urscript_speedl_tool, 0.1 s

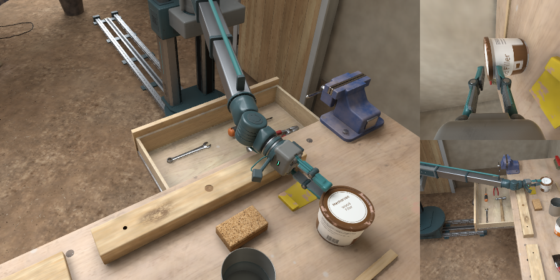R 251 627 475, 66 15 -73, -10 99 12, 22. Camera 879, -1 70 71, 100 1 0

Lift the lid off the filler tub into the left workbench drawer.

speedl(in_tool([0.000, 0.000, 0.000, -0.08, 0.01, -0.04]), a=5)
rq_move(254)
